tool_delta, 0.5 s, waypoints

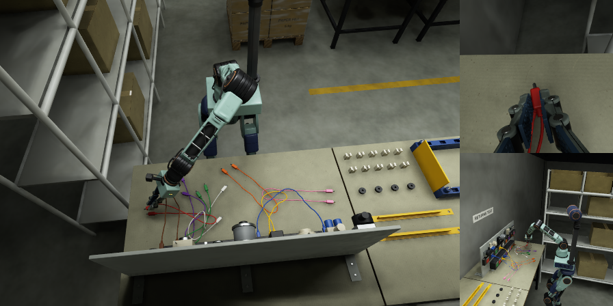R -366 1088 424, -59 77 -25, -39 1 92, 13. Base. Camera 1164, -3 85 53, 100 3 0

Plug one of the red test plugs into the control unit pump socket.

R457593438519485474487 B500500500
